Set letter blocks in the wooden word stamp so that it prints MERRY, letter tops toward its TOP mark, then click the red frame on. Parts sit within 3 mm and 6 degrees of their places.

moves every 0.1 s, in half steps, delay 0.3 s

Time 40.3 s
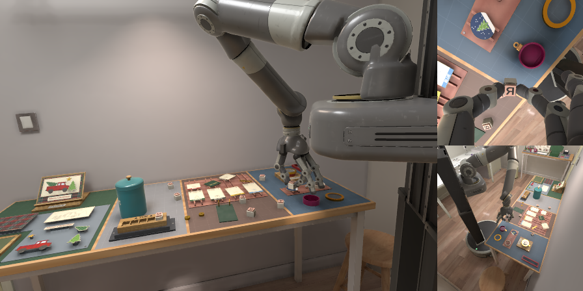C512 R562586462501600500569499428018t500478676i530595676m500520678r470595676e503447427

R395496476499476502500e471490422
R394498475499476502500
R395498474500476500500
R395498474500474500500
R397498475499474502500
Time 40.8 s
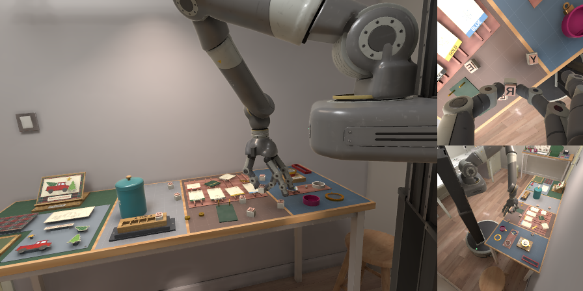C512 R529585455501600500586499448018t500478676i530595676m500520678r470595676e492442399

R395498476499476502500
R395498476502476501500
R397498475502476501500
R397496475499476502500
R395496476499476502500
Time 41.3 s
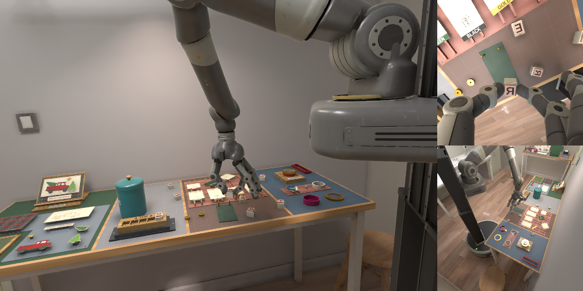C512 R503584448501600500595499468018t500478676i530595676m500520678r470595676e489442385

R394498475500476500500
R395498474500474500500
R395498474499474502500
R395498476500476503500
R397500478502476501500
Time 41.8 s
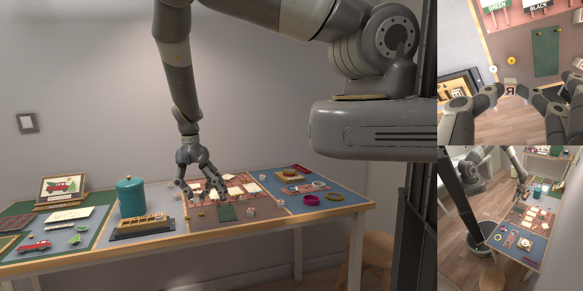C512 R473584441502600500600498491018t500478676i530595676m500520678r470595676e486445372

R397502475500478500500e487540484
R401506476499480502500
R416514480500484503500
R430522484500492503500
R456528490
